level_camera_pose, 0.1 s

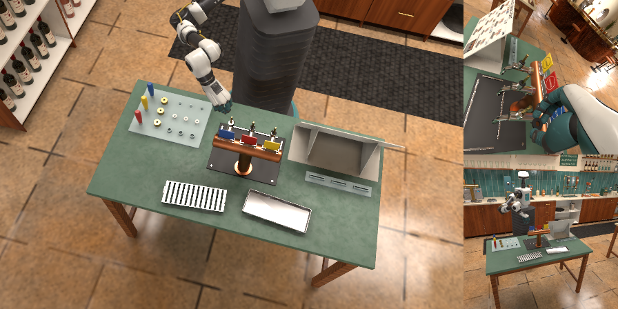R 35 1252 843, 3 100 -2, 75 -4 -66, 14, tips 15 32 124, 24 61 125, 6 60 125, -10 42 58, -21 41 53. Base. Camera 1552, 5 89 45, 100 -6 0
R509813461503600498575496434014t500500500i500500500m500500500r500500500l500500500 B500500500

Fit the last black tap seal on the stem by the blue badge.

R517813457502600497568496427000t500507498i499496499m500497499r500500499l500501499
